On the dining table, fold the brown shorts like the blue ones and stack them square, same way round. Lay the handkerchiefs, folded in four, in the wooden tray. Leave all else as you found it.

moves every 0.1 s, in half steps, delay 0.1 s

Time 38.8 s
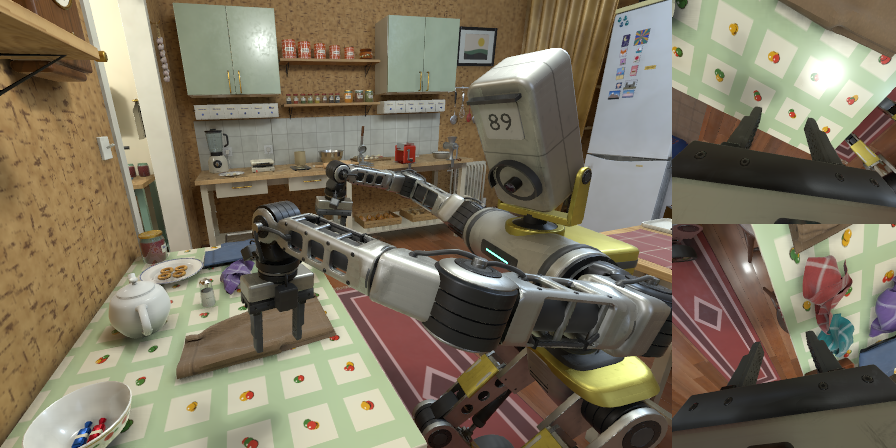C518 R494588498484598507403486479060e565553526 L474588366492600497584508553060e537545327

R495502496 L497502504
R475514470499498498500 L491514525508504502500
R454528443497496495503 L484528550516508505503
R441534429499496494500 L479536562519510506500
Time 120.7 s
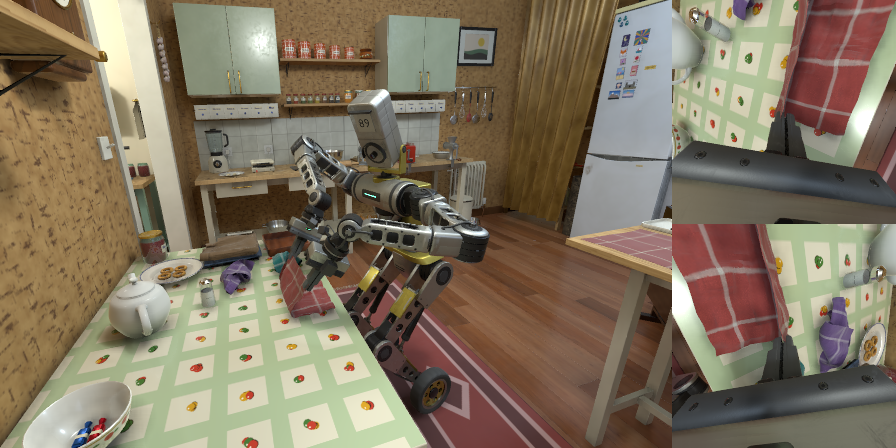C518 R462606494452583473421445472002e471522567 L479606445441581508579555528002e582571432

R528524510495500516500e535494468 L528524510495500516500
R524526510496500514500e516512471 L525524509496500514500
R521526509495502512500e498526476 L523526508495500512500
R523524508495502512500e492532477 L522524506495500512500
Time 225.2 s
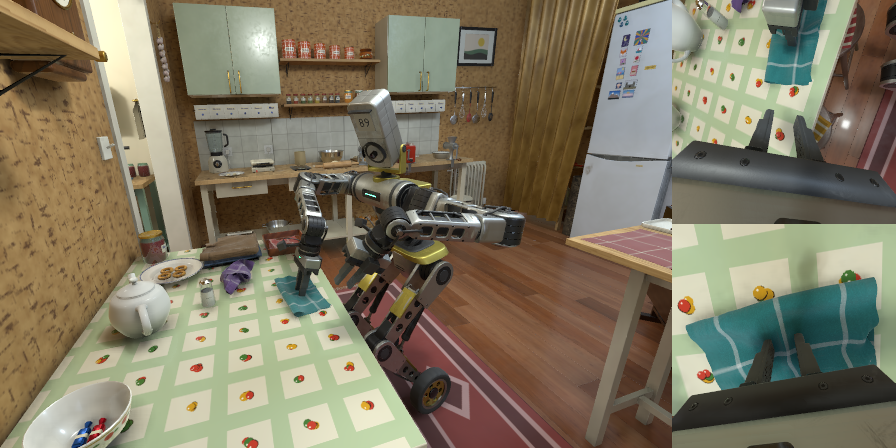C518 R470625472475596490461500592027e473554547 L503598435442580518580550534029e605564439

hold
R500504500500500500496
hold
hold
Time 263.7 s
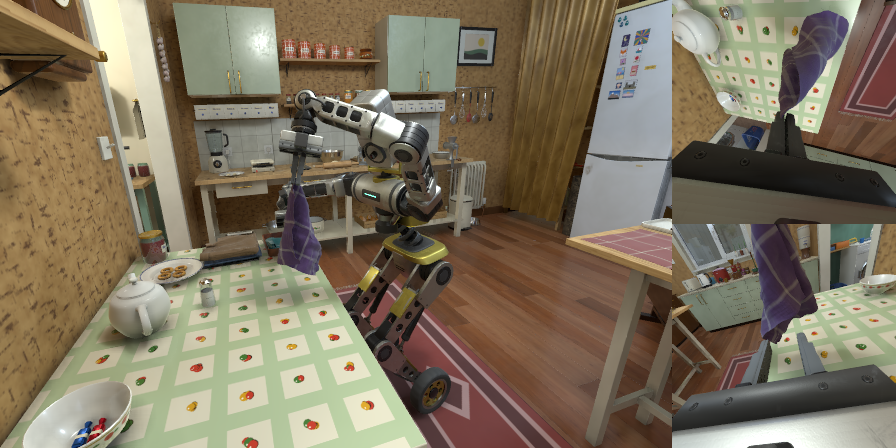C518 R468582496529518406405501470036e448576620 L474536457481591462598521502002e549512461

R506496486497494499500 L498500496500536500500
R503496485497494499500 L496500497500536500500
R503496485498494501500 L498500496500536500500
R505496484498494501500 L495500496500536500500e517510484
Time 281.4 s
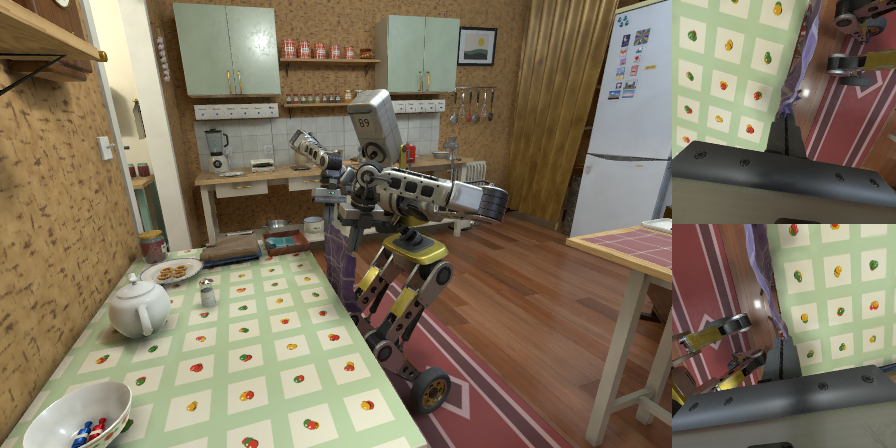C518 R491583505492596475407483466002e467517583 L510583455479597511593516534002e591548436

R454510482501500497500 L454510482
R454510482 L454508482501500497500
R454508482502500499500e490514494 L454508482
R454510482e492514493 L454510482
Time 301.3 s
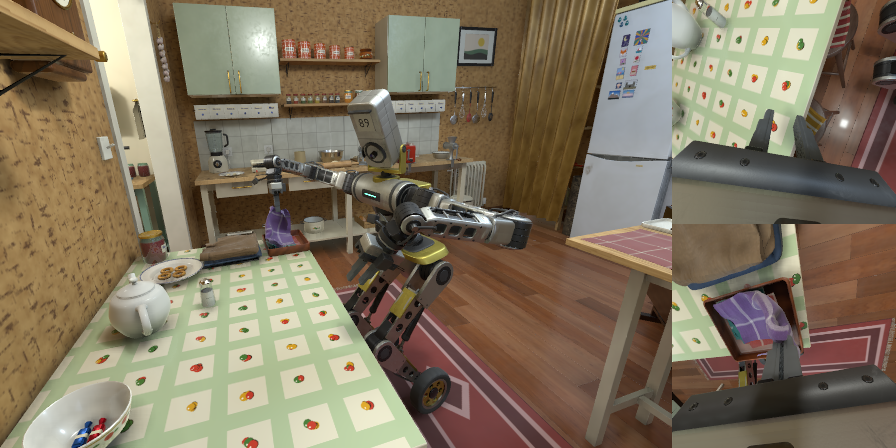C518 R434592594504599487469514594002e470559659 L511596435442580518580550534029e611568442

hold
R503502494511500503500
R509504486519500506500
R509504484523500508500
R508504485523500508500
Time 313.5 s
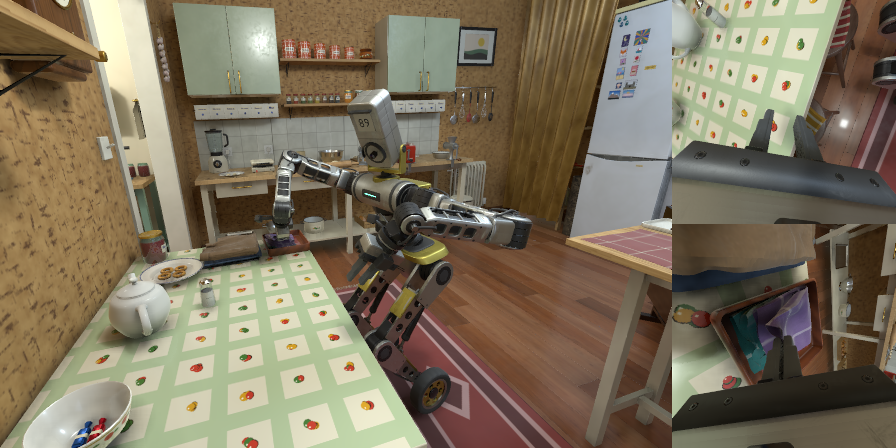C518 R440611562479571567477430568002e452537589 L511596435442580518580550534029e611568442

R493518492
R493516492497500499500
R493516492
R495512496
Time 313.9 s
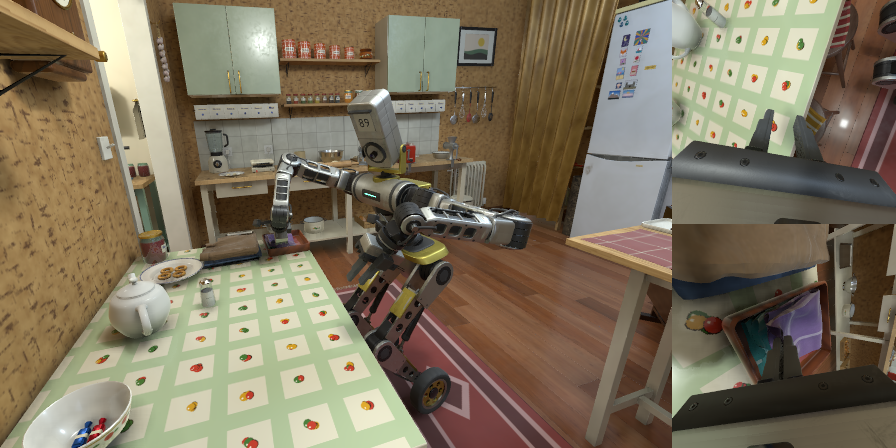C518 R438615561480573566477431569002e451540587 L511596435442580518580550534029e611568442

hold
hold
hold
R499496503500500500510
R497494504500500500514
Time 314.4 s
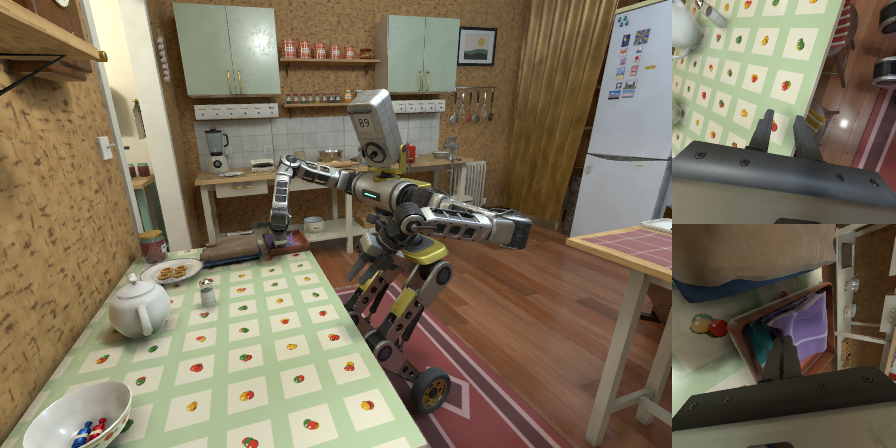C518 R438617560480573566477431569002e451541587 L511596435442580518580550534029e611568442

R498494505
R498496505
hold
R500498500
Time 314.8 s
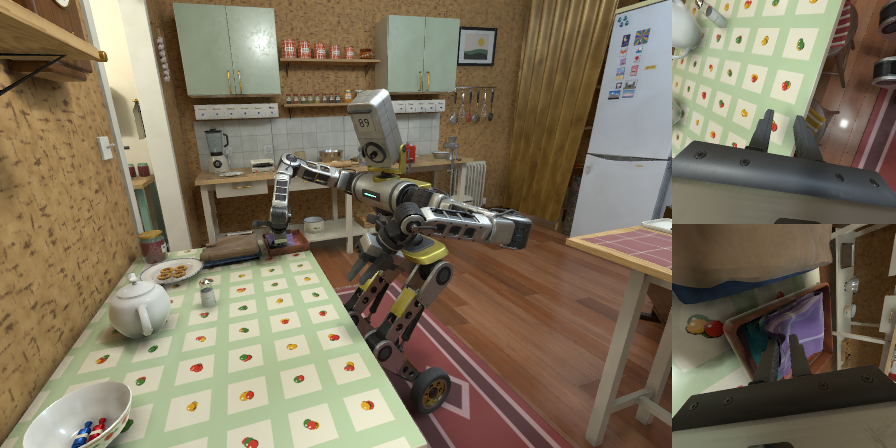C518 R437616561480573566477431569016e451540588 L511596435442580518580550534029e611568442

R502490492
R506484486
R507480483
R507480483
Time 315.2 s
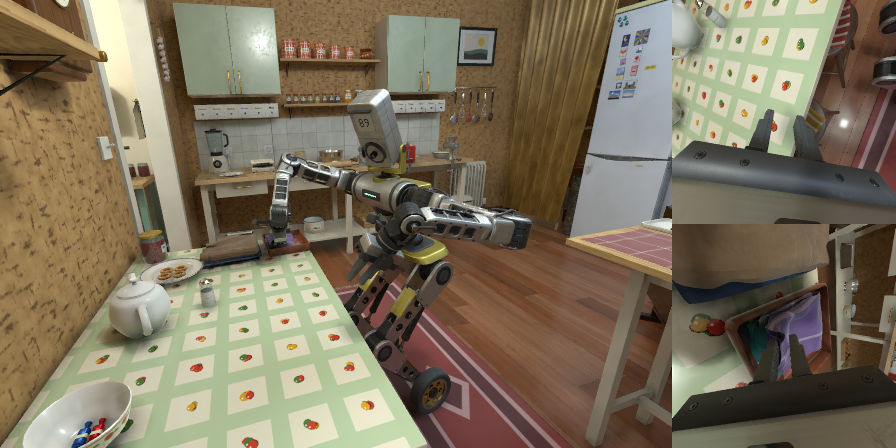C518 R438614560480573565477432569016e452540587 L511596435442580518580550534029e611568442

R504480482
R507478483497500499515
R517466482489498501500
R530454479481494503519
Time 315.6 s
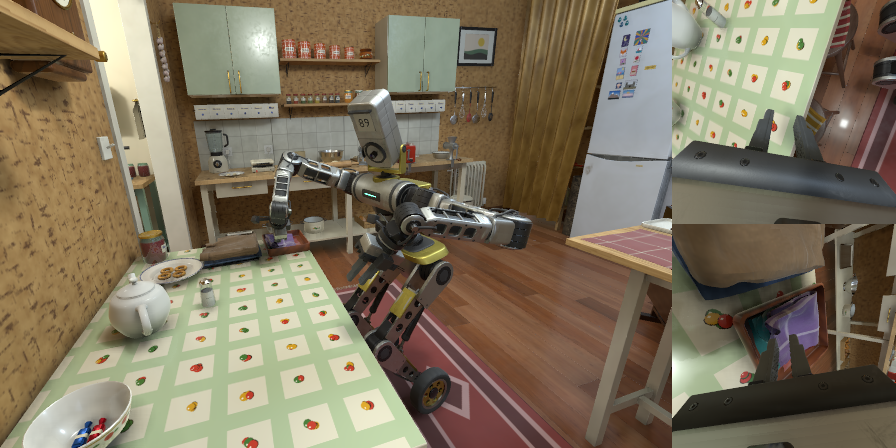C518 R439609556480573565477432570027e453538585 L511596435442580518580550534029e611568442

R534448479477494503500
R534448479476494502514
R534450479478494501500
R534448479478494501515
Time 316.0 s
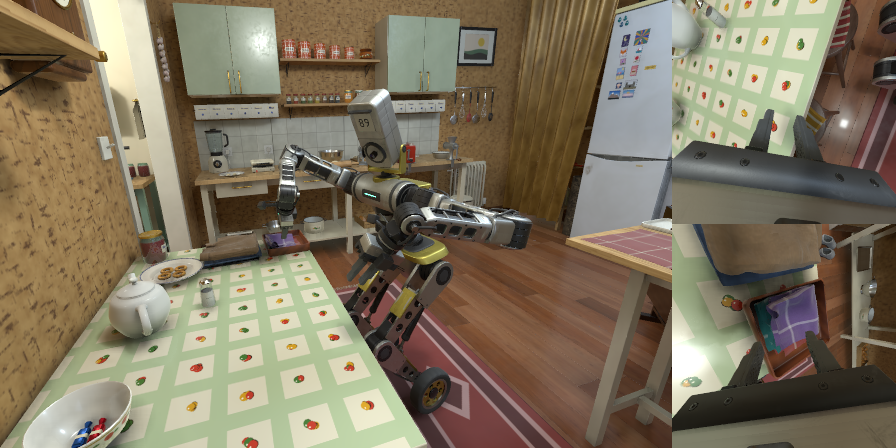C518 R446599551476582552475443578060e455530591 L511596435442580518580550534029e611568442

R536448478476494502500
R536446478477496503515e519466526
R536446478479496502500e520468524
R532450478479494502500e517474523
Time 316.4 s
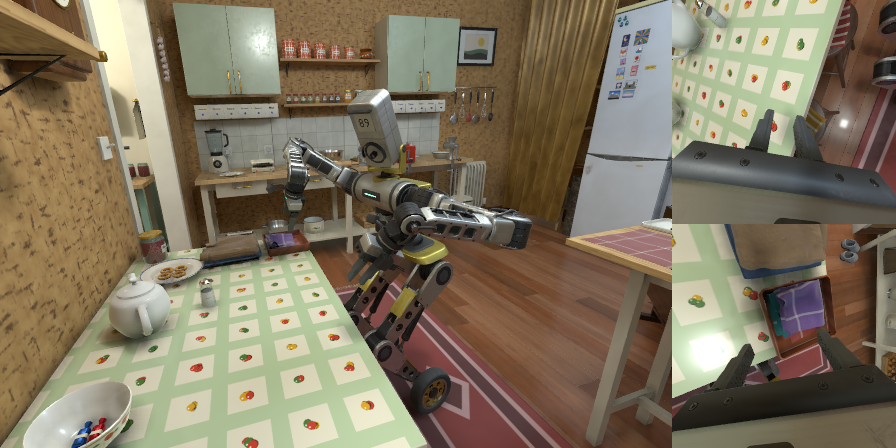C518 R453588547472589536473457586090e458523596 L511596435442580518580550534029e611568442

R518470488487496500500e509486516
hold
hold
hold
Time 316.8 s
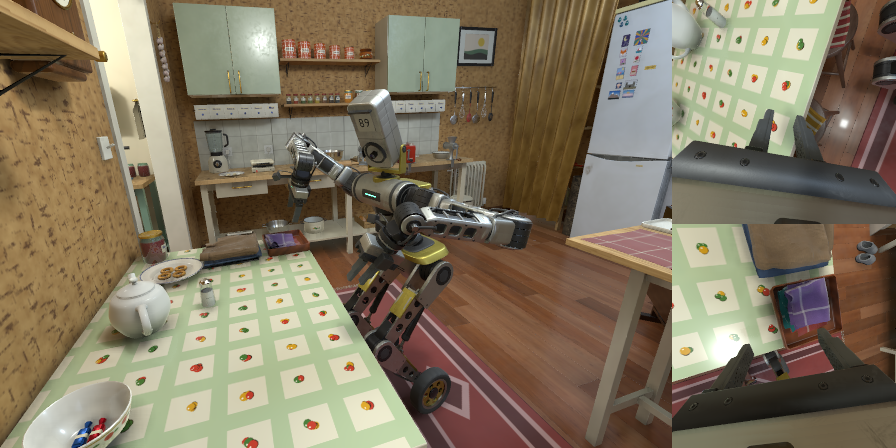C518 R457581544470592526471465589090e461520600 L511596435442580518580550534029e611568442

L500500500500500500540
L500500500500500500540
L500500500500500500540
L500500500500500500523
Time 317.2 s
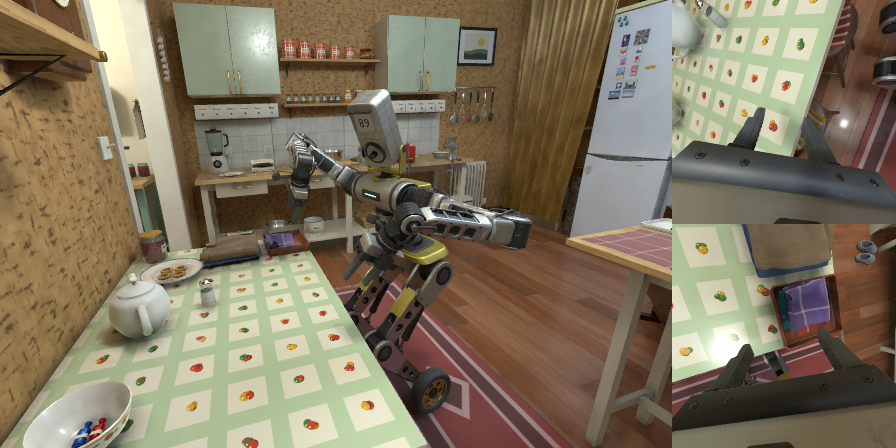C518 R457581544470592526471465589090e461520599 L511596435442580518580550534067e611568442

R502500499
hold
hold
hold
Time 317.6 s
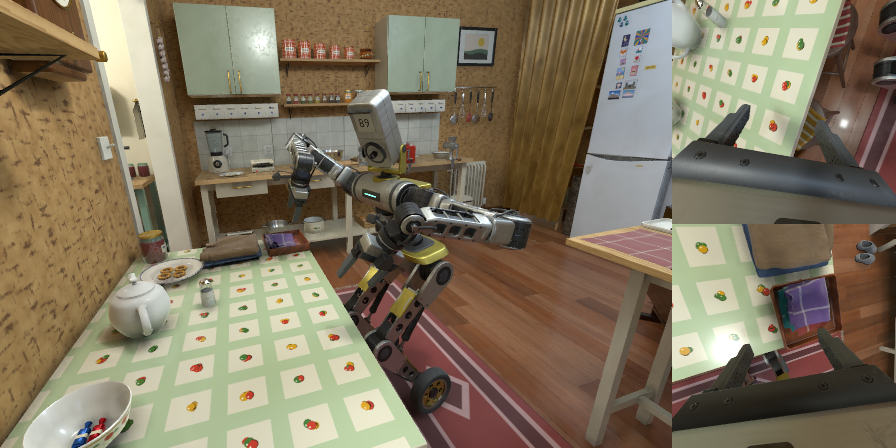C518 R457581544470592526471465589090e461520599 L511596435442580518580550534090e611568442

hold
hold
hold
hold
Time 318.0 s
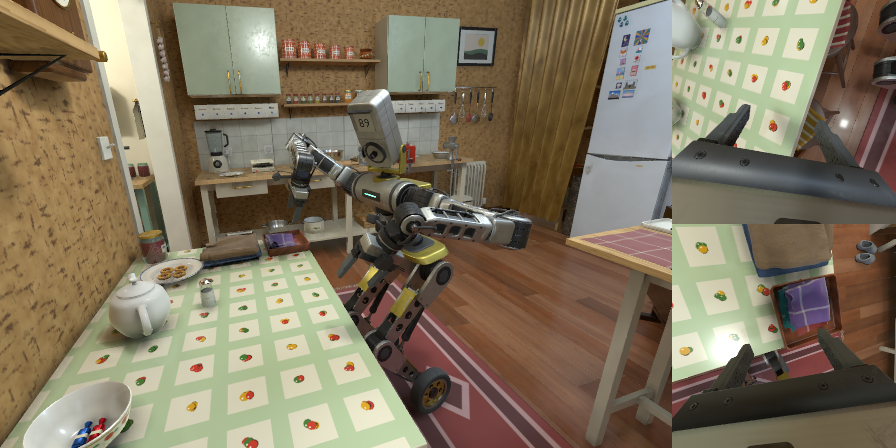C518 R458581544470592526471465589090e461520599 L511596435442580518580550534090e611568442

hold
hold
hold
hold
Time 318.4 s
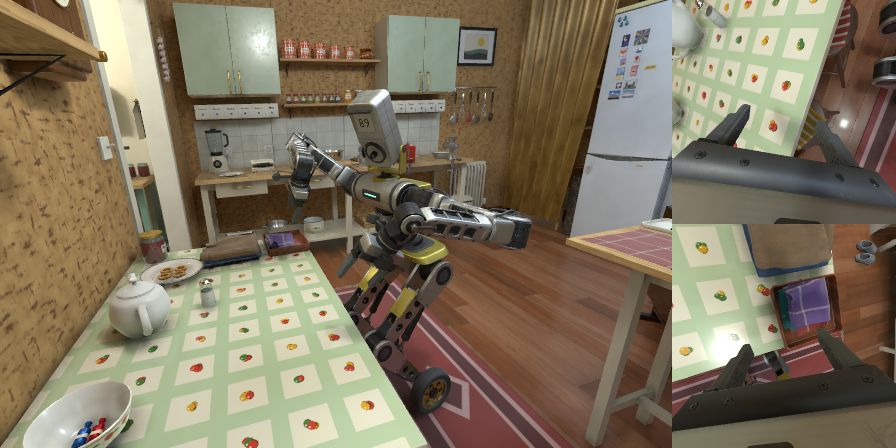C518 R458581544470592526471465589090e461520599 L511596435442580518580550534090e611568442

done
